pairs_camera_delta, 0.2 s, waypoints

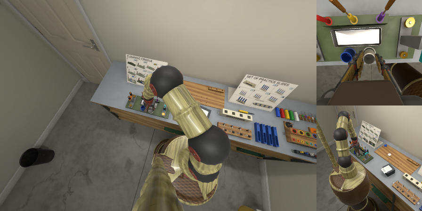R -74 33 1012, 0 38 92, 96 25 -10, 38. Base. Camera 1017, 0 -39 -92

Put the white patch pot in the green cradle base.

position x=+0 y=+1 z=+4 grip=-6 | base forward=+0 left=+0 turn_left=+0.0
